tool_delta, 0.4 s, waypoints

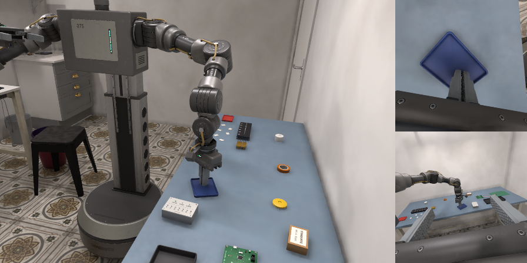R -591 110 993, 92 7 -39, -38 -11 -92, 110. L 42 533 785, 0 100 0, -67 0 74, 3. Camera 549, 2 40 91, 100 -4 0

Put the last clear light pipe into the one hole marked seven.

R500500500 L501500489500501500502
